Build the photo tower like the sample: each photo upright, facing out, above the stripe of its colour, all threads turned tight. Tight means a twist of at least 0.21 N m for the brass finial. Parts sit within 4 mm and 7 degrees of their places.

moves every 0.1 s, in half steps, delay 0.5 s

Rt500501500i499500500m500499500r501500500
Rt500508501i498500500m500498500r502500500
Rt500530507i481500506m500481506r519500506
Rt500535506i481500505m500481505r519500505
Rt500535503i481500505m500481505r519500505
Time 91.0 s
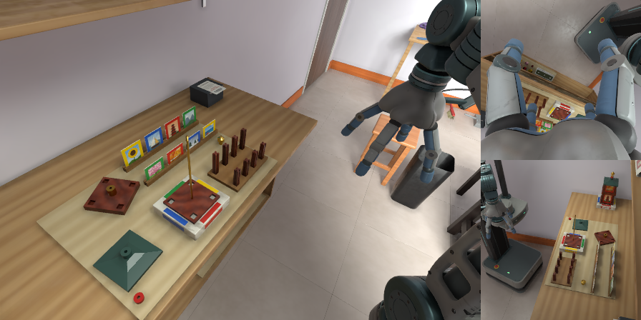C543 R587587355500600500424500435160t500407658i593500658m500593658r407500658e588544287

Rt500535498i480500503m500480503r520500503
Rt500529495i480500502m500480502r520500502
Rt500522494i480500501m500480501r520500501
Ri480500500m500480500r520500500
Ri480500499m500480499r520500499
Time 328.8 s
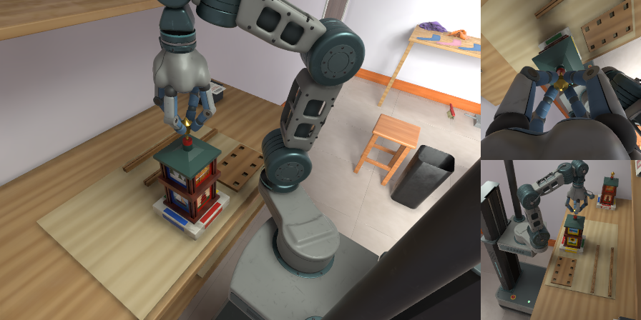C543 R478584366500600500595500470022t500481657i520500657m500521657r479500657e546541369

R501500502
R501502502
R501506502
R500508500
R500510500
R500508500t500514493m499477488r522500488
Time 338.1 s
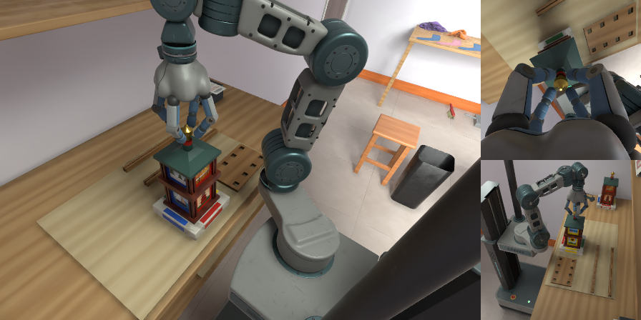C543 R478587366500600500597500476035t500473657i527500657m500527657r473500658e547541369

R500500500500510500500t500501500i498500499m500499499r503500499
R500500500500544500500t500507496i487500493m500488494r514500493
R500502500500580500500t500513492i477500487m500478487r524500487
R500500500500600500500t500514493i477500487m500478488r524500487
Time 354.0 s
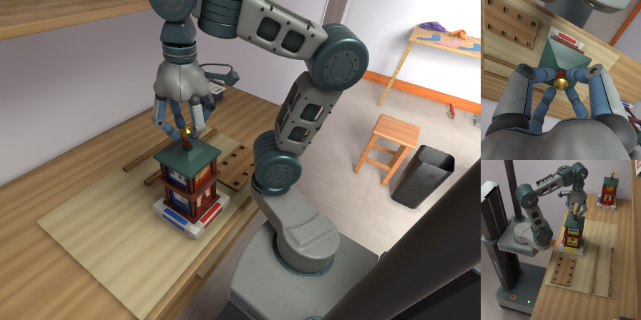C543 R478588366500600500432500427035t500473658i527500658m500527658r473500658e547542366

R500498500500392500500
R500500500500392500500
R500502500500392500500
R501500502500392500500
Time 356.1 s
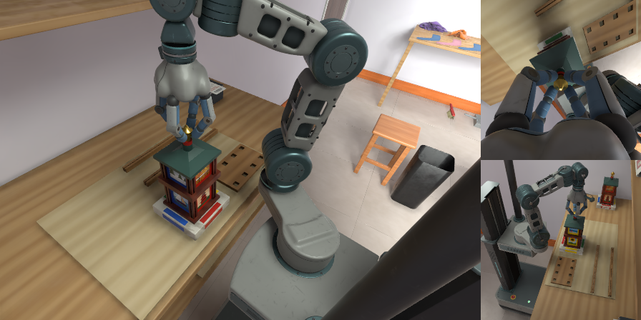C543 R478588366500600500596500473023t500479658i521500658m500521658r478500658e547541369

R500498500500610500500e501500502
R500498500500610500500
R500498500500608500500
R500498500500608500500
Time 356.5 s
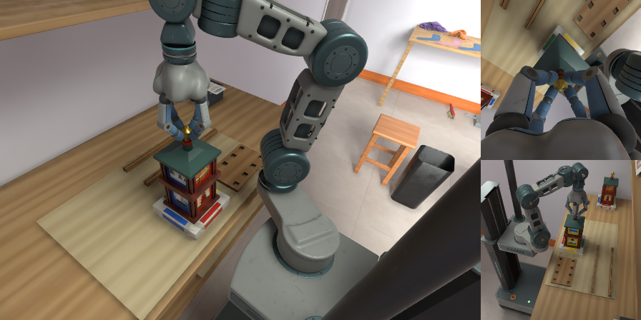C543 R478588366500600500558500419021t500480657i520500657m500520657r479500657e547542368

R500498500500610500500
R500498500500610500500
R498498501500610500500
R498498501500608500500
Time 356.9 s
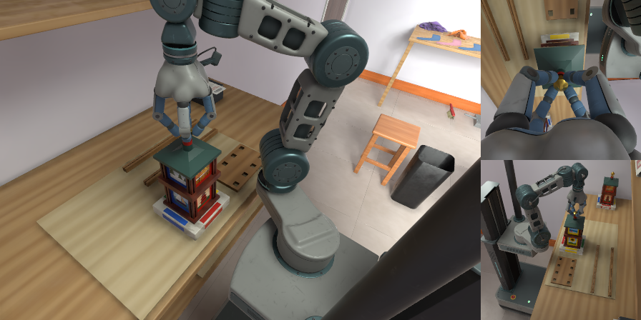C543 R478588366500600500493500400021t500480657i520500657m500520657r479500657e547542368

R500498500500608500500
R501498502499610498500
R499498503499610498500
R501498502500610500500e496502491
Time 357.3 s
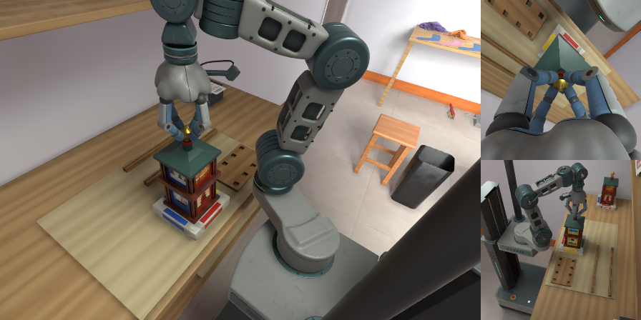C543 R478588366500600500418500443021t500480657i520500657m500520657r479500657e547542366

R501498502500610500500
R501498502500608500500
R501498502500608500500
R501498502500608500500
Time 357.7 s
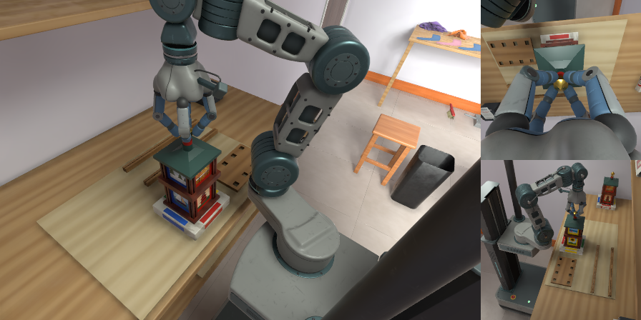C543 R478588365500600500402500519021t500480657i520500657m500520657r479500657e547543363

R501498502500610500500
R501498502500610500500
R501498502500610500500e494502479
R501498502500610500500
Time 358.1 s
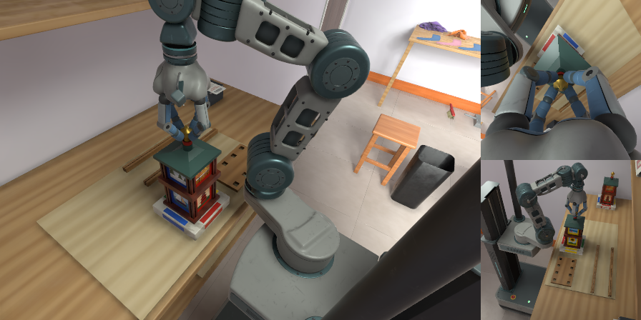C543 R478588366500600500436500577021t500480657i520500657m500520657r479500657e547544360

R501498502500608500500
R500498500500608500500
R500498500500610500500
R502498499500610500500e490504470
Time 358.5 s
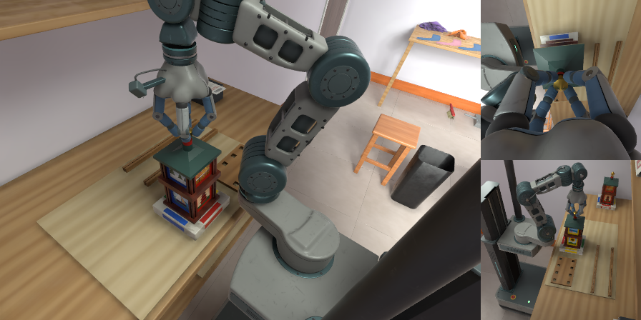C543 R477588366500600500511500599021t500480657i520500657m500520657r479500657e546545355

R502498499500608500500
R500498500500584500500
R500498500500544500500
hold
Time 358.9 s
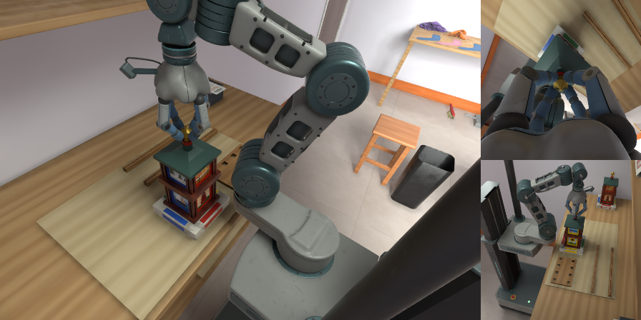C543 R477588366500600500584500554021t500480657i520500657m500520657r479500657e544546348

hold
Rt500514493i478500488m500477487r522500488
R500498500500496500500t500505498i492500497m500492497r508500497
Rt500499500i501500500m500501500r499500500
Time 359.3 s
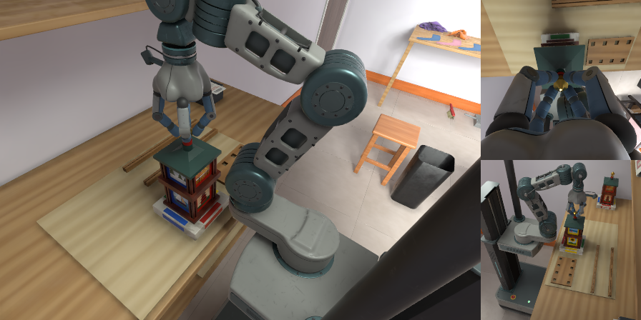C543 R478588366500600500600500508021t500480657i520500657m500520657r479500657e542546343

R500498500500488500500t500497500i503500500m500503500r497500500
R500498500500456500500t500495499i505500499m500505499r495500499
R500500500500420500500
R503500501500400500500r498500500
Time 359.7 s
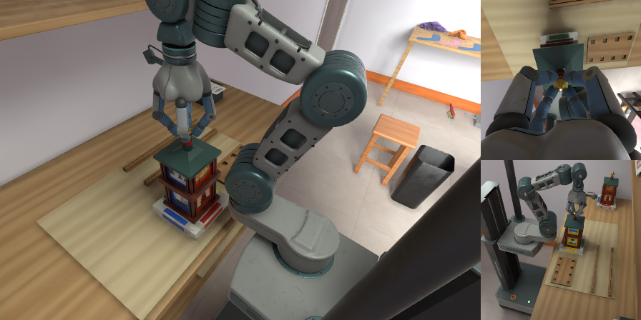C543 R478588366500600500600500509022t500480657i520500657m500521657r479500657e542546343

R503500501500392500500t500499500i502500500e514496542
R500500500498390501500t500499501r499500501
R500500500498392501500m500501501
R500500500500392500500
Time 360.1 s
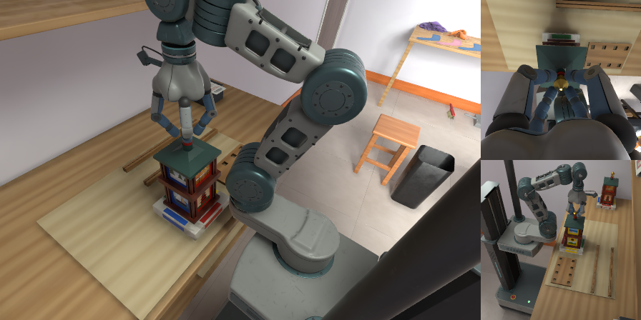C543 R477588366500600500592500539031t500475657i524500657m500525657r475500657e543546346

R500500500500392500500
R500500500500392500500
R500500500498392501500
R500500500500390500500
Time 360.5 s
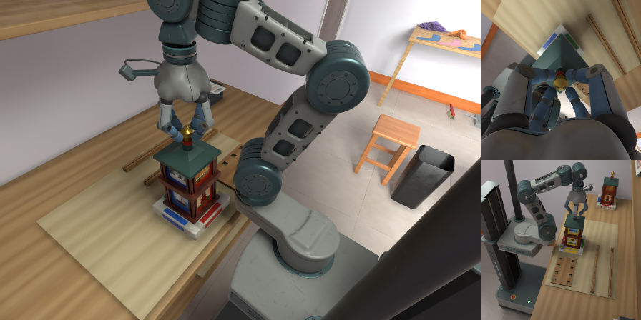C543 R478588366500600500528500596035t500473657i526500657m500527657r473500658e545545354

R500500500500390500500
R500500500500392500500
R500500500500392500500
R500500500500392500500
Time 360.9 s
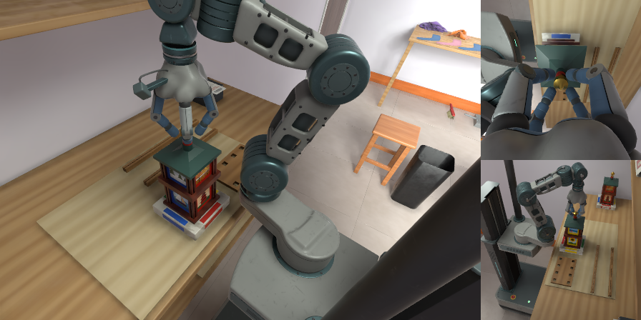C543 R478588366500600500452500588035t500473657i526500657m500527658r473500658e546544359

R500500500500390500500
R500498500500390500500
R500500500500392500500
R500500500500392500500
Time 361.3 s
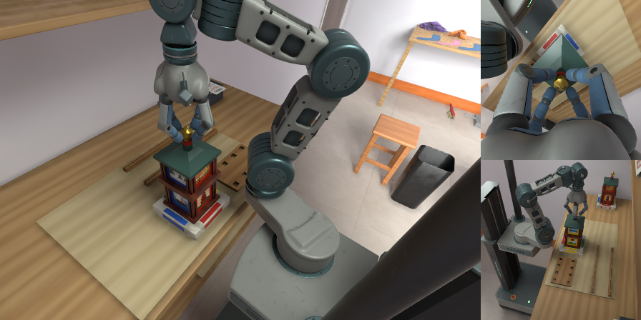C543 R478588366500600500407500536035t500473657i526500657m500527658r473500658e547543363

R500500500500390500500
R500500500500390500500
R500500500500392500500
R500500500500392500500
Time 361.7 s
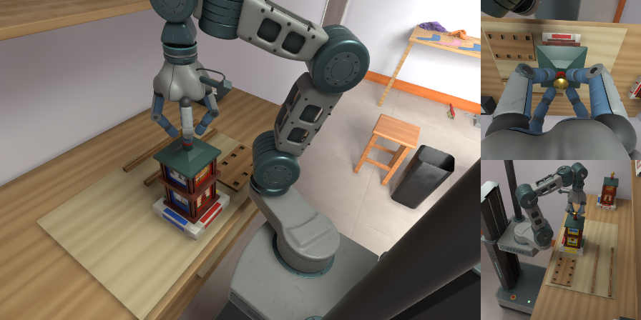C543 R478588366500600500409500459035t500473657i526500657m500527658r473500658e547543365

R500500500500392500500
R500500500500390500500
R501500502500390500500
R500500500501392502500
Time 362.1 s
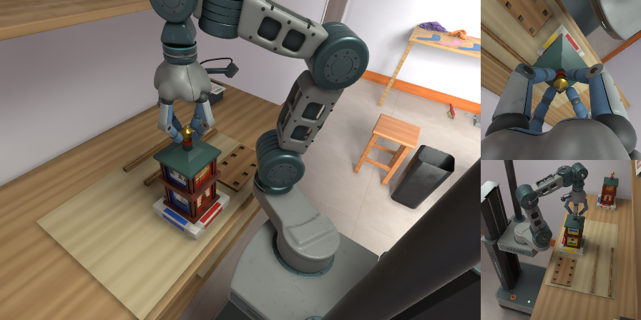C543 R478588366500600500465500406035t500473657i526500657m500527658r473500658e547542367

R500500500501392502500
R500498500500390500500
R500498500500398500500
R500500500500436500500
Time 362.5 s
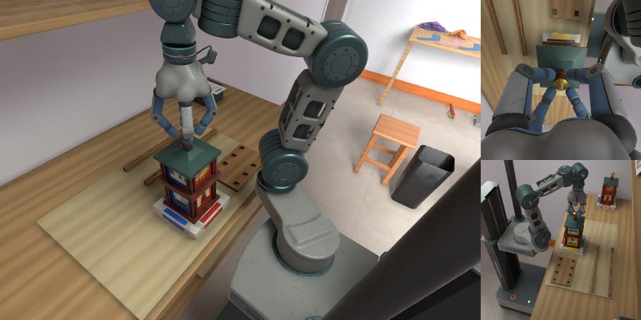C543 R478588366500600500543499410035t500473657i526500657m500527658r473500658e547542368

R500500500500476500500
R500500500500496500500
hold
hold
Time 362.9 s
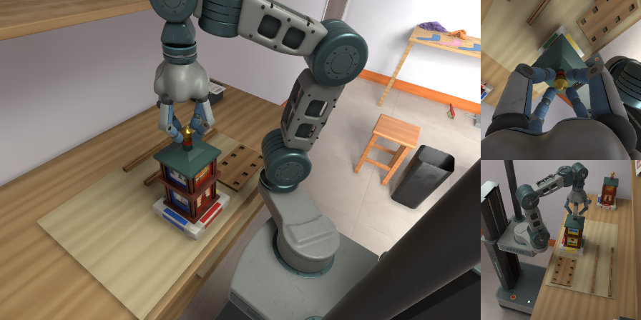C543 R478588366500600500594500465035t500473657i526500657m500527658r473500658e547541369

hold
hold
R500502500
hold
hold
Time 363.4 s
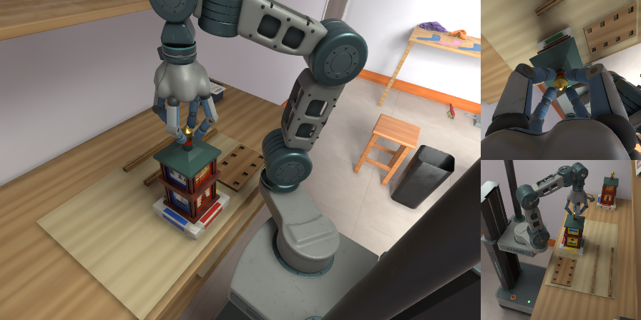C543 R478588366500600500597500476035t500473657i526500657m500527658r473500658e547541369

hold
Rt500505500i496500501m500494500r505500500
R500500500500502500500
Rt500505500i496500500m500494500r506500500
R500500500500502500500t500505500i494500500m500494500r506500500
R500500500500502500500t500500499i494500500m500499500r501500500
R500500500500510500500t500504498i495500498m500494497r506500497
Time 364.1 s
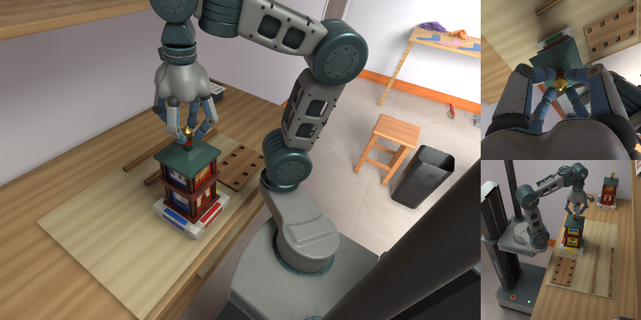C543 R478588366500600500597500475034t500474658i526500657m500527658r474500658e547541369

R500500500500544500500t500511494i484500491m500482491r517500491
R500502500500580500500t500515493i479500487m500477487r524500487
R500500500500600500500t500515493i478500487m500476487r524500487
R500498500500606500500t500516492i476500486m500474485r526500485
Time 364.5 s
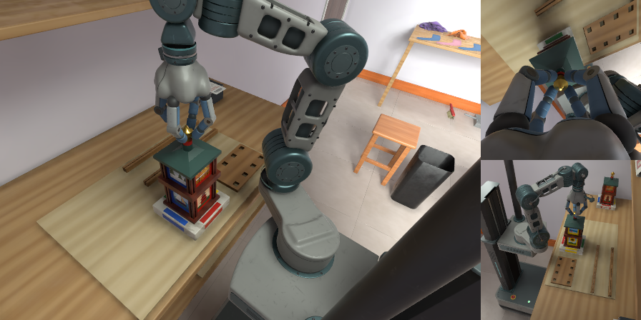C543 R478588366500600500596500473026t500477658i521500659m500522659r478500659e547541369

R500498500500608500500t500518491i474500484m500472483r529500483e501500502
R500498500500610500500t500519490i472500483m500471482r530500482
R500498500500610500500
R498498501500610500500
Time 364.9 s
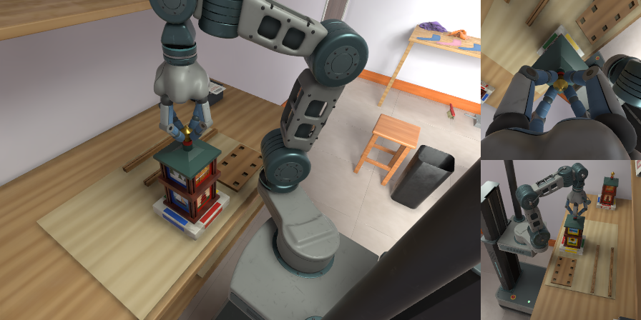C543 R478588366500600500566500425022t500479657i520500657m500520657r479500657e547542368

R500498500500610500500
R500498500500610500500
R501498502500610500500
R501498502499610498500
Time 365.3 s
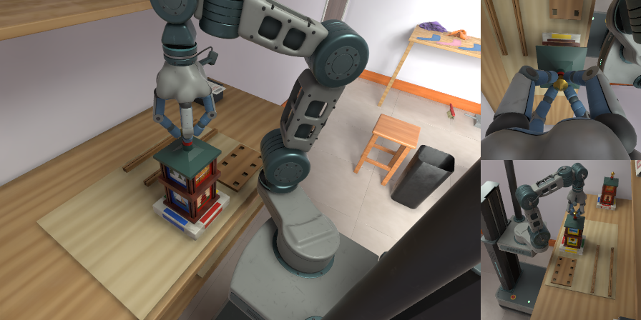C543 R478588366500600500493500400022t500479657i520500657m500520657r479500657e547542368

R501498502499610498500
R501498502500610500500t500516492i475500486m499474485r526500485
R501498502500610500500t500517491i473500484m499472483r528500483
R501498502500610500500t500516492i476500486m499475485r525500485e497502493
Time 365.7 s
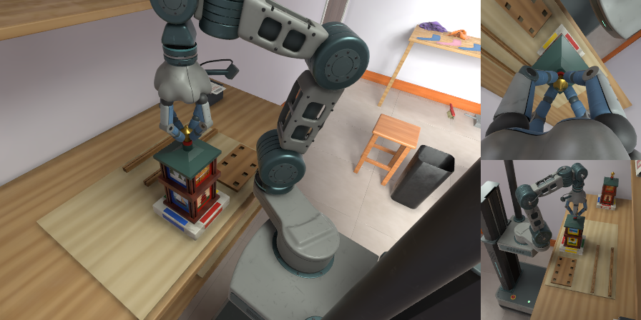C543 R478588366499600500431500428022t500480657i520500657m500520657r479500657e548542367

R501498502500610500500t500517491i473500484m499472483r528500483
R501498502500610500500t500516492i475500486m499474485r526500485
R500498500500610500500t500517491i473500484m499472483r528500483
R500498500500606500500t500518490i472500482m499471482r529500482
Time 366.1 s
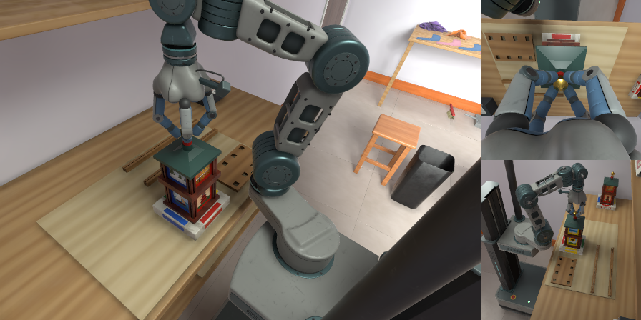C543 R478588366500600500400500499022t500479657i520500657m500520657r479500657e547543364

R500498500500582500500i472500483m499471482
R500500500500484500500t500518491m499471482
hold
hold
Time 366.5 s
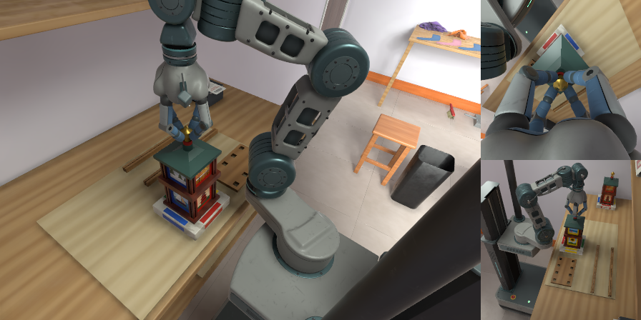C543 R477588366500600500429500570022t500479657i520500657m500520657r479500657e547544361

hold
hold
R500498500500512500500
R501498502500522500500
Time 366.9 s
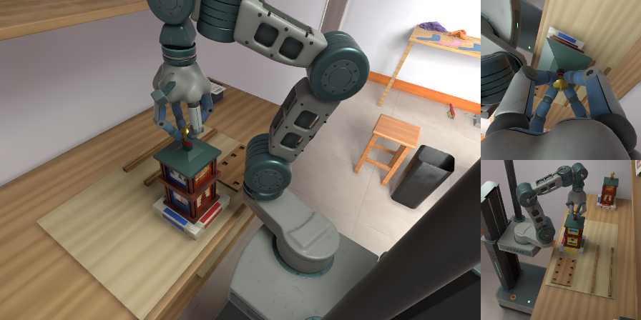C543 R478588366500600500438500578021t500480656i520500657m500520657r480500657e546544361

R501498502500516500500
R501498502500506500500
hold
hold
R500498500500512500500
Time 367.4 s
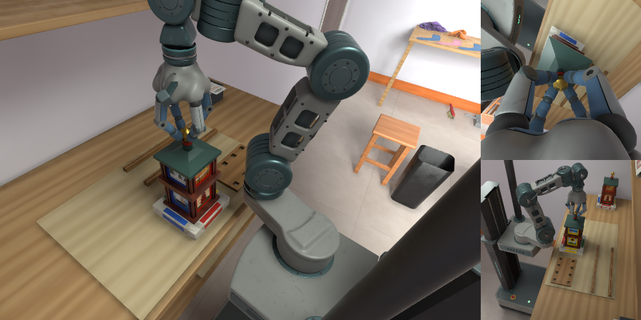C543 R477588366500600500444500583022t500479657i520500657m500520657r479500657e546544360

R500498500500524500500
R500498500500528500500
R500498500500526500500
R500498500500518500500m499471482
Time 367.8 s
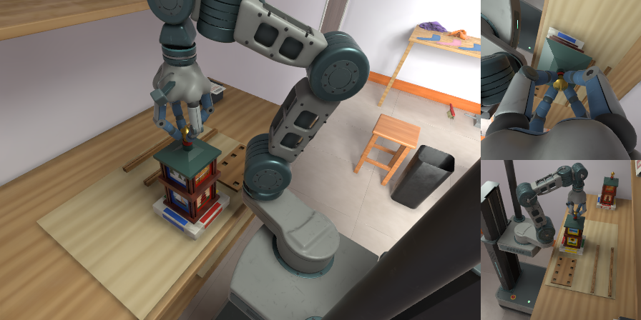C543 R477588366500600500446500584022t500479657i520500657m500520657r479500657e546544360

Rm499471482
Rm499471482
Rm499471482
Rm499471482
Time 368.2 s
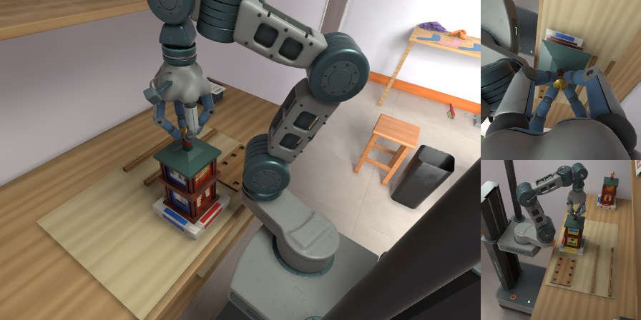C543 R477588366500600500461500592022t500480656i520500657m500520657r479500657e546544359

Rm499471482
Rm499471482
Rm499471482
Rm498471482
R500496500m498471482
Rm498471482
Rm498471482
Rm498471482
Rt500509496i485500492m499484492r516500492
Rt500501500i500500499m500500499r501500500
Rt500498500i502500500m500502500r498500500
Rt500496500i504500500m500504500r496500500
Rt500491500i509500500m500510500r491500500
Rt500490500i510500500m500510500r490500500
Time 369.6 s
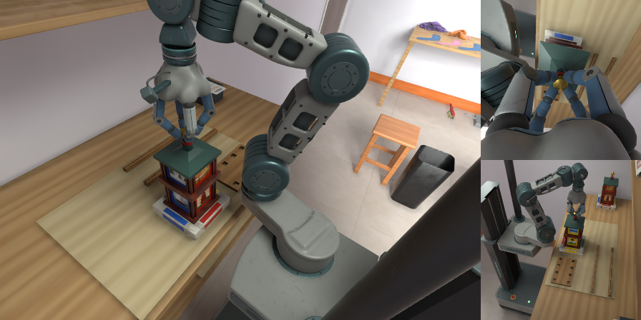C543 R477588366500600500463500593022t500479657i520500657m500520657r479500657e546544359

Rt500494500i507500500m500507500r493500500
Rr497500500
hold
hold
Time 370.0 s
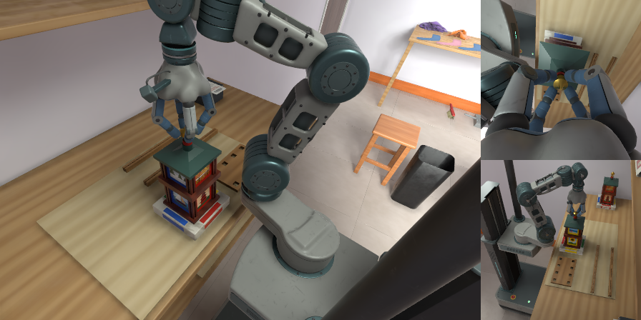C543 R477588366500600500464500593031t500475657i525500657m500525657r475500658e546544359

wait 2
R500488500
R500470500
R500458500
R500456500
R506466498
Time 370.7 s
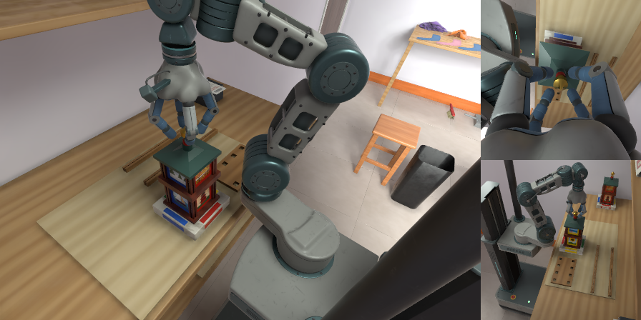C543 R477588366500600500464500593044t500468657i532500657m500532658r468500658e546544359

R516478492
R532488479
R550492468
R561494459e547522509
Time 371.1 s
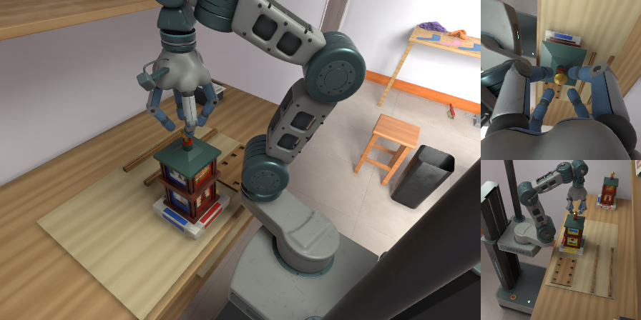C543 R477580366500600500464500593044t500468657i532500657m500532658r468500658e543544358

R568496454e549528520
R563500458e539522549
R554500463e525510578
R544500474e510500584
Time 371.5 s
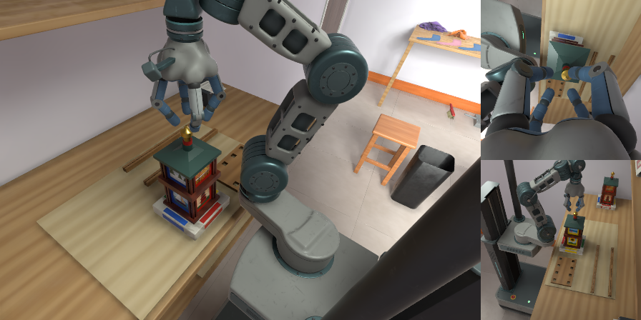C543 R485577360500600501465499593044t500468657i532500657m500532658r468500658e548546358

R533500480e502498564
R522500485e499500537
Re500498517
hold
